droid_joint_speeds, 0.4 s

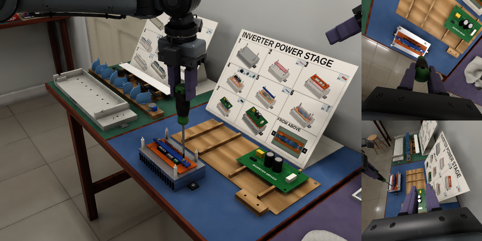R joints 60 59 -93 98 -29 19 -136, 462 -166 381, 12 76 -64, 99 -16 0, 22. L joints -19 8 -28 112 -40 -91 -101, 233 64 252, 0 -2 -100, 17 -99 3, 31. Torso joints 767. Base. Camera -281 -431 601, 62 60 -51, 70 -72 -1

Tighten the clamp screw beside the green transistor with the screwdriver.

[0.00, 0.00, 0.00, 0.00, 0.00, 0.00, 0.00, 0.77, 0.06, 0.23, -0.36, 0.06, 0.97, 0.03, 1.66, 0.76, 0.000, 0.000, 0.000, 0.000]
